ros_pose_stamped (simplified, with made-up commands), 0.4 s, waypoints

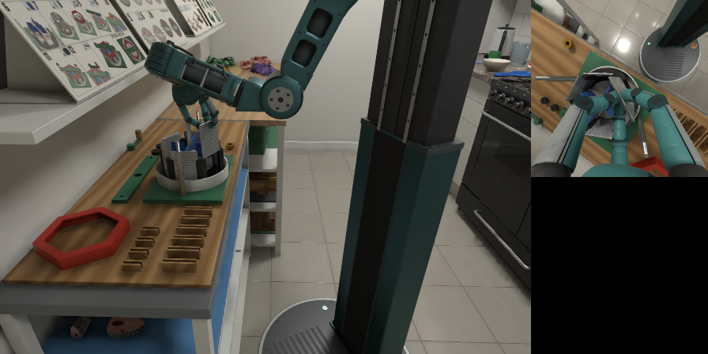R 307 -301 210, -37 -19 -91, 36 87 -33, 0, tips 0 -6 151, 10 6 152, -6 3 152. Base. Camera 525 600 527, -35 -81 -47, -92 40 0
pose: {position: {x: 0.3074, y: -0.3014, z: 0.2103}, orientation: {x: -0.213, y: -0.954, z: 0.138, w: 0.161}}
gripper: {position: 0.0000}
thumb: {thumb_x: 0.0000, thumb_y: -0.0063, thumb_z: 0.1514}
index: {index_x: 0.0100, index_y: 0.0058, index_z: 0.1521}
middle: {middle_x: -0.0058, middle_y: 0.0034, middle_z: 0.1515}
base: {forward: 0.0000, left: 0.0000, turn_left: 0.000}

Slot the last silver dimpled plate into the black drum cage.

pose: {position: {x: 0.3070, y: -0.3013, z: 0.2055}, orientation: {x: -0.213, y: -0.954, z: 0.138, w: 0.161}}
gripper: {position: 0.0183}
thumb: {thumb_x: 0.0000, thumb_y: 0.0128, thumb_z: 0.1394}
index: {index_x: -0.0150, index_y: -0.0092, index_z: 0.1341}
middle: {middle_x: 0.0181, middle_y: -0.0110, middle_z: 0.1319}
